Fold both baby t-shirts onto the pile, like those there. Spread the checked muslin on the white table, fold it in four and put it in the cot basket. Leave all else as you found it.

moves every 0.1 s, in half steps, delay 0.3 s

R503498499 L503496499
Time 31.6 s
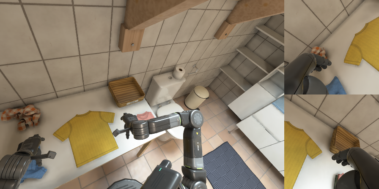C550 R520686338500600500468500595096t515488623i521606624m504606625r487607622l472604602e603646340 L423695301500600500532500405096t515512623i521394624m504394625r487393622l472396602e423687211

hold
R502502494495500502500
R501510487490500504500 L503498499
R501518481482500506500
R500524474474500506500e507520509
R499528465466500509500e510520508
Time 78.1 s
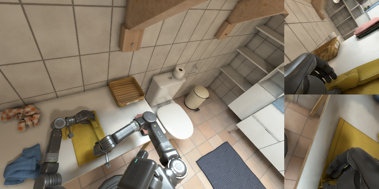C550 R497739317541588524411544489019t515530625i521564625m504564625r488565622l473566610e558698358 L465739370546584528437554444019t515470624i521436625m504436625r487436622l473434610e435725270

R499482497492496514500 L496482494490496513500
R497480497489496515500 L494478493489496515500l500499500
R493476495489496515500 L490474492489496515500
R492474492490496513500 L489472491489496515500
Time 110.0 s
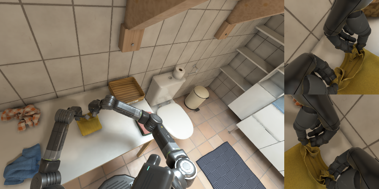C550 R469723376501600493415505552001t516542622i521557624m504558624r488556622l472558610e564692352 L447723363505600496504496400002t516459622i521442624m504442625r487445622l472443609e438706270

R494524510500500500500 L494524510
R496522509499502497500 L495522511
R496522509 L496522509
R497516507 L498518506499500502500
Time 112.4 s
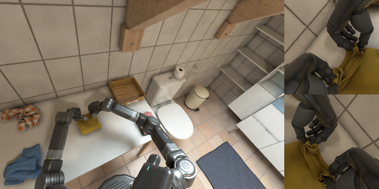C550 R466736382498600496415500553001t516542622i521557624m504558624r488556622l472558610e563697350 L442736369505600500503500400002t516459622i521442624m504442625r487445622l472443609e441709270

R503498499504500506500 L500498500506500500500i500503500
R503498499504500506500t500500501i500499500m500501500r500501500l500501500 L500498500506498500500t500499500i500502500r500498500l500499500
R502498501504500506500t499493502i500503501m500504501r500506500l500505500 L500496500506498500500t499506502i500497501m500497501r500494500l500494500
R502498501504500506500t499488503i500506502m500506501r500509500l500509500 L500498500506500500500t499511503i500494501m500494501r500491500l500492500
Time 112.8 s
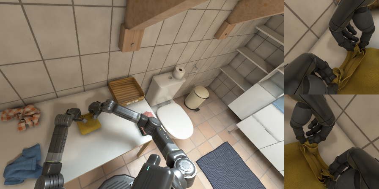C550 R466737382493600499416495554001t516542622i521557624m504558624r488556622l472558610e566699350 L442737369505600506503506400002t516459622i521442624m504442625r487445622l472443609e441711267

R500498500504500506500t499490502m500504501r500506500l500506500 L501498503506500500500i500495501m500496501r500494500
R499498502504500506500t500491501i500507500m500506500r500507500l500507500 L501498503507500499500t500510501i500493500m500494500r500493500l500493500
R499498502504500506500t500497500i500502500m500501500r500502500l500502500 L502498501506500500500t500503500i500498500m500499500r500498500l500498500
R501498503502500505500t500494500i500505500m500505500r500505500l500505500 L500498500506500500500t500505500i500495500m500495500r500494500l501495500
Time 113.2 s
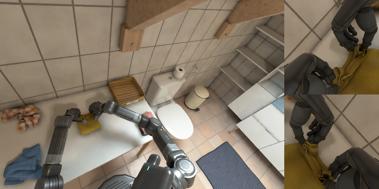C550 R466737382489599501416490554009t515536623i521560625m504561625r488561622l472562610e568700350 L442737370505599510503510401009t515464623i521440625m504439625r487440622l472438609e441713266

R500498500502500505500t500498500i500502500m500502500r500502500l500502500 L500498500506500500500t500501500i500499500m500498500r500498500l501498500
R500498500t500495500i500505500m500505500r500505500l500505500 Lt500505500i500495500m500495500r500495500l500495500
R500498500503500503500 L502498501504500500500
hold
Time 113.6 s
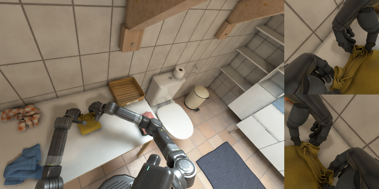C550 R465737383485599504417486553022t515528624i521566625m504565625r488566622l472568610e569702350 L442737371505599515503515401022t515472624i521435625m504435625r487434622l472432609e441714264

hold
hold
hold
hold
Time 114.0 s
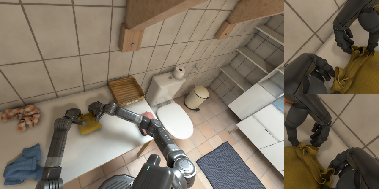C550 R465737384483598505417483553031t515524624i521570625m504570625r488571622l472573610e570702349 L441737371505598518503518402031t515476624i521430625m504430625r487429622l472427609e441715263

hold
R503496497
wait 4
R500498500501500503500 L502496501502500501500
R497496501502500505500 L500496504504500502500
R497496503502502505500 L500496506506500500500
R496496505504502506500 L500498506506498500500
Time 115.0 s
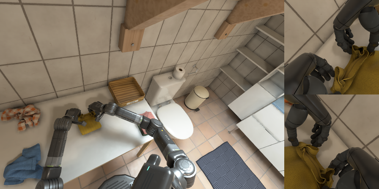C550 R465737383483598505417483553032t515524624i521571625m504570625r488571622l472573610e570702349 L441737371505598518503518402032t515477624i521430625m504430625r487429622l472427609e441715263

R496498505 L501498507506498500500
R496498505505500504500 L501496507506500500500
R495496507504500506500 L499496508506500500500
R493496506504500506500 L499498508506500500500
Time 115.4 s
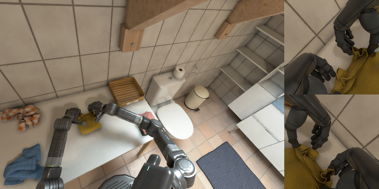C550 R464736384480598507418479553032t515524624i521571625m504570625r488571622l472573610e570703349 L441737372504598521504521402032t515477624i521430625m504430625r487429622l472427609e441715263

R495496507502500505500 L499500508506500500500
R494498508502500505500 L497500507506500500500
R494498510503500503500 L495498511504500500500
R493498512503500503500 L495498513504500500500
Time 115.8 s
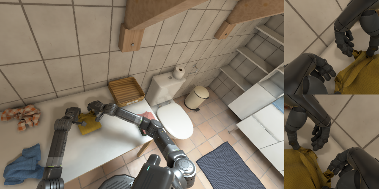C550 R463736386476597510419475553032t515524624i521571625m504570625r488571622l472573610e570704349 L441737375504597526504525403032t515477624i521430625m504430625r487429622l472427609e442716263

R492498514503500503500 L493496517504500500500
R491500516503500503500 L490498518504500502500
R489500517503500503500 L491498520504500500500
R490500518 L492500518504500500500
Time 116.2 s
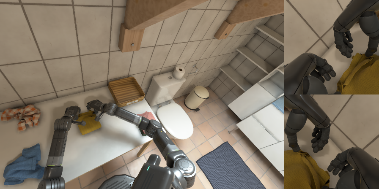C550 R461736388474596511420472552032t515524624i521571625m504570625r488571622l472573610e569704348 L439737377504596529504529404032t515477624i521430625m504430625r487429622l472427609e443716264

R491500516501500503500 L493500517
R494500515502500505500 L492498514504498502500
R495500513 L495498511504498502500
R496498509 L497498507504500502500
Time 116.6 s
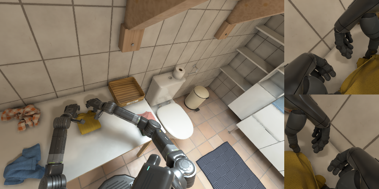C550 R458737392472595513420469552032t515524624i521571625m504570625r488571622l472573610e565703348 L437737382504595532504532405032t515477624i521430625m504430625r487429622l472427609e444714268

L498496504502502501500
R502494501501498498500 L499494502498504499500
R504490500500496496500 L501488498496504500500
R508484501496494494500 L498484495493506501500
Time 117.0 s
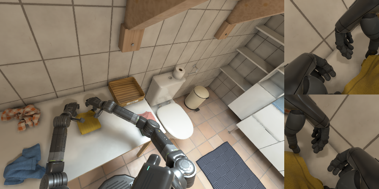C550 R457737395470594513421467552032t515524624i521571625m504570625r488571622l472573610e564702347 L436737384504594534504533406032t515477624i521430625m504430625r487429622l472427609e444713269

R513478499494494493500 L497478492491506501500
R516472498497494492500e505474513 L496474490491506501500
R517468496497492492500e509472515 L496468488491506501500
R521464496497492492500 L495464485491506501500
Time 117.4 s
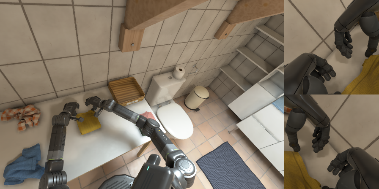C550 R457736395472595511419470550032t515524624i521571625m504570625r488571622l472573610e563700348 L435736384504595531501531405032t515477624i521430625m504430625r487429622l472427609e444711270

R524462495494494493500 L494462482491506501500
R525458493494494493500 L495458481491508501500
R528456490495494491500 L494456478491508501500
R528458490497494492500 L497458477492506499500
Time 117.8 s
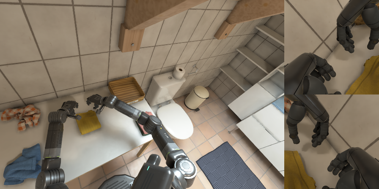C550 R461730395477597508415476546032t515524624i521571625m504570625r488571622l472573610e565695351 L434730382505597524497524403032t515477624i521430625m504430625r487429622l472427609e441707272

R520470493 L498472484
R510488496498498499500
hold
R500500500
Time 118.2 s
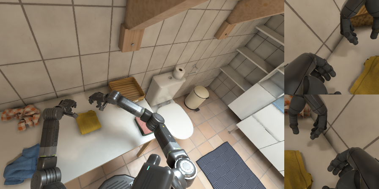C550 R466722393482598504412482543032t515524624i521571625m504570625r488571622l472573610e569691354 L433722377506598518492519402032t515477624i521430625m504430625r487429622l472427609e438702272

hold
hold
hold
hold
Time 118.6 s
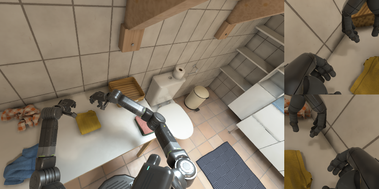C550 R467721393482598503411483543032t515524624i521571625m504570625r488571622l472573610e569691354 L433721377507598517492518402032t515477624i521430625m504430625r487429622l472427609e437702272

R499498491501500498500t500498500i500501500m500502500r500501500l500502500 L499496491499502502500
R496498483t500497500i500502500r500502500 L498494484
R494496478501498498500t500496500i500503500m500503500r500503500l500504500 L498494480499502502500
R495498476499498497500t500498500l500502500 L497494477
R494498474499498497500t500496500i500504500m500504500r500504500l500504500 L495492476497504501500
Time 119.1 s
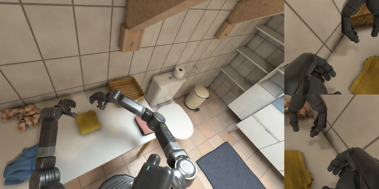C550 R467721392483599503411483543033t515523624i521571626m504571625r488572622l472574610e569691354 L432721376506598517491517402032t515477624i521430625m504430625r487429622l472427609e437702272

R492500473499498497500t500498500i500502500m500502500r500502500l500502500 L496492474
R492500473500498496500t500494500i500505500m500505500r500505500l500505499 L496492472499504502500
R492500473t500498500i500502500m500502500r500502500l500502499 L495492470499504502500
R493500471502498496500t500494500i500506500m500506500r500506500l500506500 L495492470497504501500
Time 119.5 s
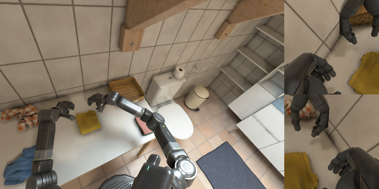C550 R465721387485599502410485542041t515519624i521575626m504575625r488575622l472578610e568691354 L431720371506599516489516402032t515477624i521430625m504430625r487429622l472427609e435703268

R493502471500498496500t500498500i500502500m500502500r500502500l500502500 L495492470497504501500
R493502471t500493500i500507500m500507500r500507500l501504500 L496492468497504501500
R492502473499498497500t500498500i500501500m500501500r500502500l500501500 L492490466497504501500
R494504474500498496500t501493500i500506500m500506500r500506500l500507500 L495490465499504502500
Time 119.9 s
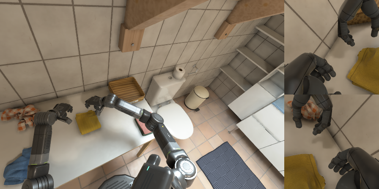C550 R463722382488599503409488540050t515514624i521580626m504580625r487580622l472583609e567691353 L430719365505599515486515402032t515477624i521430625m504430625r487429622l472427609e433703264

R492504473500498496500t501498500i500502500m500502500r500502500l500503500 L495490465499504502500
R494504474500498496500t500493500i500507500m500507500r500507500l500505499 L495492465497504501500
R493506475500496496500t500498500i500502500m500502500r500502500l501500500 L492492466497506501500
R496506479500496496500t500493500i500507500m500507500r500506500l500507498 L495492465497506501500
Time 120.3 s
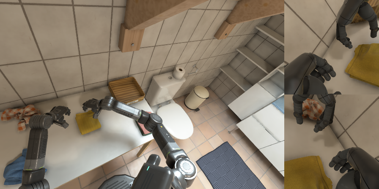C550 R461723376490600502409490540060t515509624i521584626m504584625r487585622l472589609e565691352 L429717358505599514483514402032t515477624i521430625m504430625r487429622l472427609e430704259

R497508481500498496500t500497500i500502500m500502500r500502500l500504498 L495492465497504501500
R496508483500498496500t500493500i500507500m500507500r500507500l499508497 L496490468497504501500
R495508485498498495500t500497500i500502500m500503500r500503500l499504498 L496490468497504503500
R498508488498498495500t500493500i500507500m500508500r500508500l499507497 L495492470
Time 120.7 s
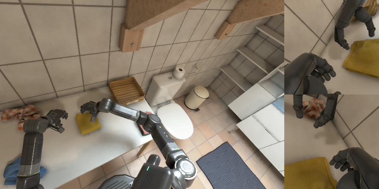C550 R460724372494600501407493537072t515504624i521590626m504590626r487591622l473591609e562692352 L427716351504599512480513403032t515477624i521430625m504430625r487429622l472427609e427704254

R499508491500498496500t500497500i500503500m500503500r500503500 L495492470499504502500
R500508494500498496500t500493500i500508500m500507500r500507499l500507497 L496492472499504502500e488492478
R502508496500498496500t500492499i500508499m500509500r500508499l500507496 L498492473497504501500
R501508498501498498500 L497492477
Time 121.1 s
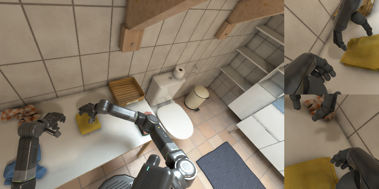C550 R459727369497600500407497536085t515497624i521597626m504597626r487597622l472596606e560692351 L425715345503599510478511403032t515477624i521430625m504430625r487429622l472427609e425704249

R503512499t500496499i500503499r500505500 L499494478497504501500
R503516499 L500494480
R504518500 L499494482
R503518499e501502498
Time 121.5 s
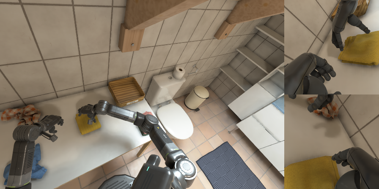C550 R458729368500600501406499535096t515489623i521604625m504606626r487606621l473601604e559692350 L424714340503600509475510404032t515477624i521430625m504430625r487429622l472427609e423703245

R503518499
R502518501
R504520500
R503518499
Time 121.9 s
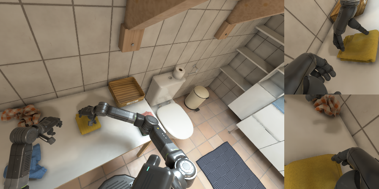C550 R458733368500600501406499535096t515488623i521603625m504606626r487607621l473601604e559694349 L423713337502600509474509404032t515477624i521430625m504430625r487429622l472427609e422702242

R503516499
R503514499
R503512499
R503506499
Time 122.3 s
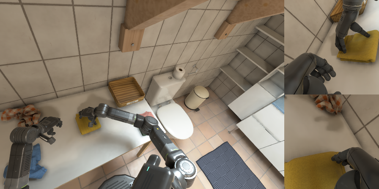C550 R459738368500600501406499535096t515488623i521603625m504606626r487607621l473601604e559695349 L424714337502600509474509404032t515477624i521430625m504430625r487429622l472427609e422702242

hold
hold
hold
hold
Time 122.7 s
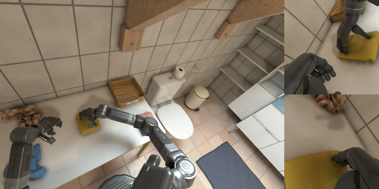C550 R459740368500600501406499535096t515488623i521603625m504606626r487607621l473601604e559696348 L424714337502600509474509404032t515477624i521430625m504430625r487429622l472427609e422702242

Rt501500500
L504496500
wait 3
Rt500501500
hold
R503500499501500503500
hold
R504500500500500504500
R503500499
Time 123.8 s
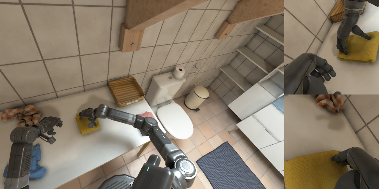C550 R459740368500600501406499535096t515488623i521603625m504606626r487607621l473601604e559696348 L424713337502600509474509404032t515477624i521430625m504430625r487429622l472427609e422702242

R503502499501500503500
R508500497503494503500
R519498495501484503500t499499499
R528498495499474502500t499498498
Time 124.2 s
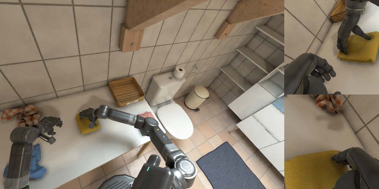C550 R459740368497600501406497535096t515488623i521603625m504606626r487607621l473601604e561697348 L424713337502600509474509404032t515477624i521430625m504430625r487429622l472427609e422702242

R531498493500472500500t499496498
R532498492500470500500
R530498491500470500500
R531498493500470500500
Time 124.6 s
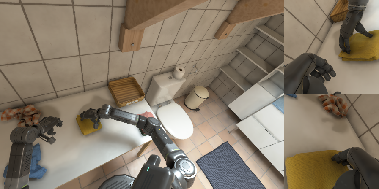C550 R462740367496600501403496522096t515487622i521603625m504606626r487607621l473601604e564698349 L424713337502600509474509404032t515477624i521430625m504430625r487429622l472427609e422702242

R529498493499470502500
R531498493499470502500
R531498493498470499500
R531498493498468499500
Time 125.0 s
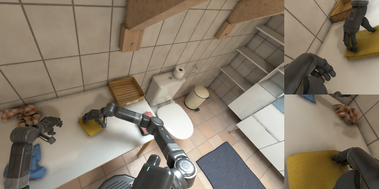C550 R468740366496600501400496501096t515485621i521603625m504606626r487607621l473602604e570699351 L424713337502600509474509404032t515477624i521430625m504430625r487429622l472427609e422702242

R529498493500468500500
R530498491500468500500
R530498491500468500500
R531498493500468500500
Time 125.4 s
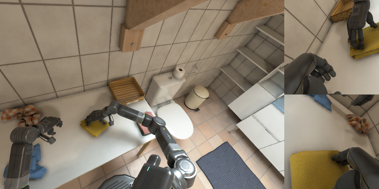C550 R474741364496600499402496479096t514485621i521604625m504606626r487607621l473602604e573699352 L424713337502600509474509404032t515477624i521430625m504430625r487429622l472427609e422702242

R531498493500468500500
R524498495498474499500
hold
hold
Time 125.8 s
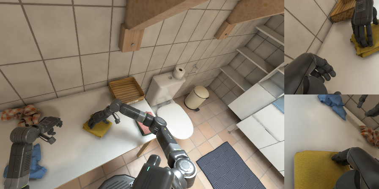C550 R480740363496600499410496457096t514485621i521604625m504606626r487607621l473602604e575699352 L424713337502600509474509404032t515477624i521430625m504430625r487429622l472427609e422702242

R503498499
Rt501500499
hold
R509498499500492500500t501500500e500494504
R519498497500480500500t500499500e500492504
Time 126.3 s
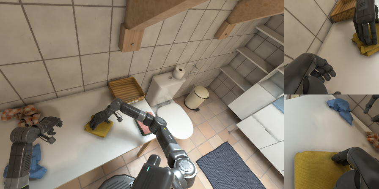C550 R482740362497600498414496449096t514484621i521604625m504606626r487607621l472602603e575699352 L424713337502600509474509404032t515477624i521430625m504430625r487429622l472427609e422702242

R526498494502470501500
R527498492500466500500
R529498493500466500500t500499500
R527498492500466500500
R529498493500466500500
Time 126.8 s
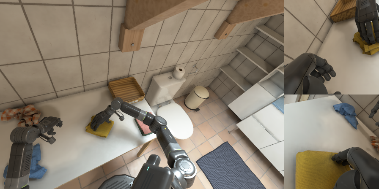C550 R485740362497600498423496436096t515484620i521604625m504606626r487607621l472602603e575698353 L424713337502600509474509404032t515477624i521430625m504430625r487429622l472427609e422702242

R526498494498466499500
R526498494500466500500t500501500
R525498493500466500500t500501500
R525498493500466500500
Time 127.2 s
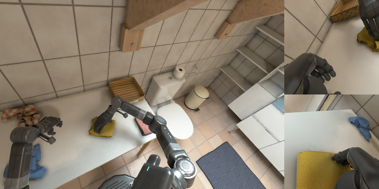C550 R490740360497600497438496421096t515484621i521604625m504606626r487607621l472603603e574697353 L424713337502600509474509404032t515477624i521430625m504430625r487429622l472427609e422702242

R525498493498466499500
R526498494500464500500
R525498493500466500500t500499500
R524498495501466498500t500499500
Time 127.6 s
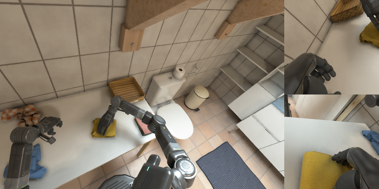C550 R495740359498600496459496409096t515484620i521604625m504606626r487607621l472603603e572696353 L424713337502600509474509404032t515477624i521430625m504430625r487429622l472427609e422702242

R522498494501466498500e485486500
R522498494500466500500e487486501
R522498494498466499500t500501500
R522498494498466499500t500502501
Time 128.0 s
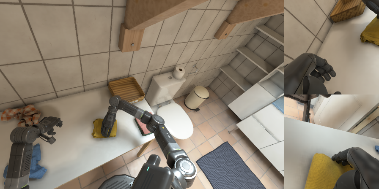C550 R500740358499600496483496401096t515484620i521604625m504606626r487607621l472603603e569695353 L424713337502600509474509404032t515477624i521430625m504430625r487429622l472427609e422702242

R519498495500466500500t501503502e490482504
R519498495500466500500t501503501e491474507
R519498495500466500500e491472507
R518498494500466500500t500501499e490474504
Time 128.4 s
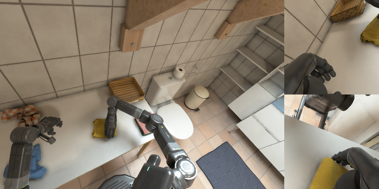C550 R504740357501600495508495400096t515484620i521604625m504606626r487607621l472603603e567693353 L424713337502600509474509404032t515477624i521430625m504430625r487429622l472427609e422702242

R518498494500468500500t500499499e490474504
R516498494500468500500t499498499e490474502
R515498495500468500500e488474502
R515498495500468500500e488474504
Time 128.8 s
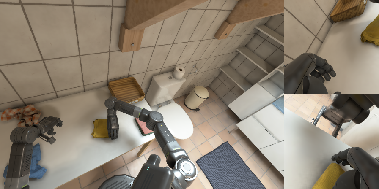C550 R507740356502600496532496406096t515486621i521604625m504606626r487607621l472603603e566687354 L424713337502600509474509404032t515477624i521430625m504430625r487429622l472427609e422702242

R515498495500468500500e488474504
R514498497500468500500e488474502
R512498496500470500500e487472501
R512498496500470500500e489476500
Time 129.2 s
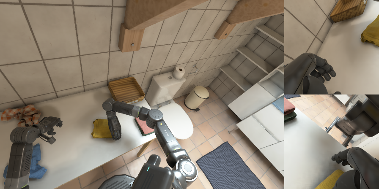C550 R510740355502600496554496416096t515484620i521604625m504606626r487607621l472603603e564682355 L424713337502600509474509404032t515477624i521430625m504430625r487429622l472427609e422702242

R512498496500468500500e492486499
R510498496498470499500e490494498
R510498498500470500500
R508498497500470500500
